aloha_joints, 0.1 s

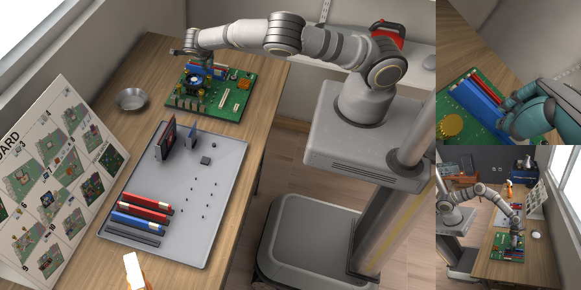R joints -25 67 -43 74 -1 52 95, 554 -129 52, -3 -5 -100, -3 -100 6, 0, tips 13 34 103, 22 46 106, 5 47 105. Torso joints 583. Base. Camera 204 906 926, 18 -63 -76, -95 -31 3
[-0.440, 1.172, -0.752, 1.299, -0.017, 0.901, 1.658, 0.01, 0.013, 0.034, 0.103, 0.022, 0.046, 0.106, 0.005, 0.047, 0.105, 0.583, 0.000, 0.000, 0.000]

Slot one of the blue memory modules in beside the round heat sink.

[-0.432, 1.202, -0.740, 1.282, -0.009, 0.892, 1.668, 0.00, 0.018, 0.066, 0.084, 0.015, 0.027, 0.097, 0.004, 0.030, 0.095, 0.583, 0.000, 0.000, 0.000]
